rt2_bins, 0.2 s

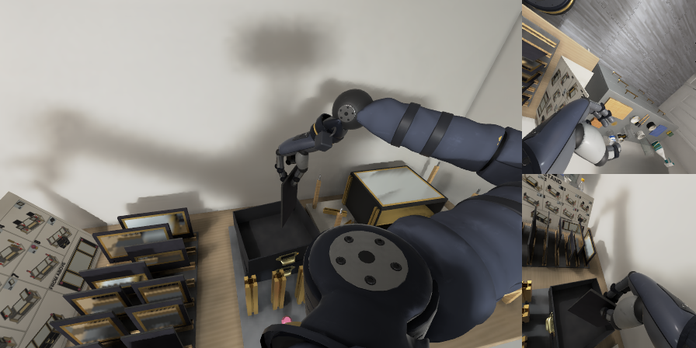R 267 -513 331, 0 1 -100, 100 1 0, 1, tips 15 38 124, 24 54 126, 7 54 125, -10 42 56, -22 41 51. L 659 197 415, 89 44 -14, 12 6 99, 36, tips 15 -21 124, 24 -73 125, 7 -72 125, -10 -40 66, -21 -39 59. Base. Head -60 36. Camera 94 -76 688, 41 -70 -59, -86 -51 0

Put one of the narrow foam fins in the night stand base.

0 113 87 128 127 128 85 255 128 128 128 128 128 128 128 128 128 128 128 128 128 128 128 128 128 128 128 128 128 159 128 128 128 128 128 128 128 128 128 128 128 128 128 128 128 128 128 128 128 128
